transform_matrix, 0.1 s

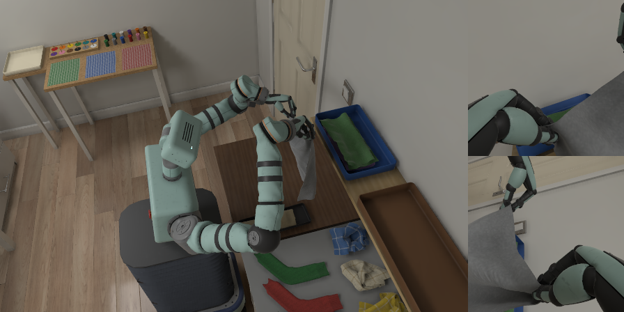R 521 -113 1351, 56 -13 -82, 60 75 29, 0, tips 12 35 105, 19 40 105, 3 38 106. L 517 44 1286, 32 -57 -75, -93 -6 -36, 0, tips 12 -38 105, 18 -43 106, 3 -39 105. Base. Camera 181 -884 2262, 8 64 -76, 97 -22 -9
right matrix: -0.574 0.600 0.558 0.521 0.653 0.746 -0.131 -0.113 -0.495 0.289 -0.820 1.351; gripper: 0.000; thumb: 0.012 0.035 0.105; index: 0.019 0.040 0.105; middle: 0.003 0.038 0.106
left matrix: -0.161 -0.932 0.324 0.517 -0.817 -0.058 -0.573 0.044 0.553 -0.357 -0.753 1.286; gripper: 0.000; thumb: 0.012 -0.038 0.105; index: 0.018 -0.043 0.106; middle: 0.003 -0.039 0.105
base: 0.000 0.000 0.000

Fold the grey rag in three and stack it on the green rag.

right matrix: -0.542 0.651 0.531 0.523 0.746 0.664 -0.053 -0.116 -0.387 0.368 -0.845 1.349; thumb: 0.015 0.058 0.094; index: 0.015 0.025 0.097; middle: 0.004 0.031 0.101
left matrix: -0.151 -0.923 0.355 0.519 -0.857 -0.057 -0.512 0.049 0.493 -0.381 -0.782 1.296; thumb: 0.015 -0.061 0.095; index: 0.016 -0.025 0.097; middle: 0.004 -0.033 0.101
